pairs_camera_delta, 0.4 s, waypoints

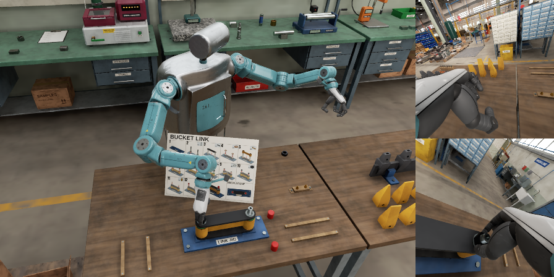R -22 315 1192, -2 79 62, -26 59 -76, 16, tips 14 24 124, 15 67 126, 7 45 62. L 631 -117 1547, -29 92 26, -77 -39 51, 28, tips 16 -17 107, 16 -77 107, 7 -43 74. Base. Camera 1118, 2 -79 -62

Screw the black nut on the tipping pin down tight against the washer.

R: position x=+0 y=+0 z=+1 rotation rx=+0.2 ry=+0.1 rz=+0.2 grip=+9 thumb thumb_x=+0 thumb_y=-6 thumb_z=+0 index index_x=+0 index_y=+9 index_z=-1 middle middle_x=+0 middle_y=-1 middle_z=+5 | L: position x=+0 y=+0 z=+0 grip=+1 thumb thumb_x=+0 thumb_y=+0 thumb_z=+0 index index_x=+0 index_y=+0 index_z=+0 middle middle_x=+0 middle_y=+0 middle_z=+0 | base forward=+0 left=+0 turn_left=+0.0
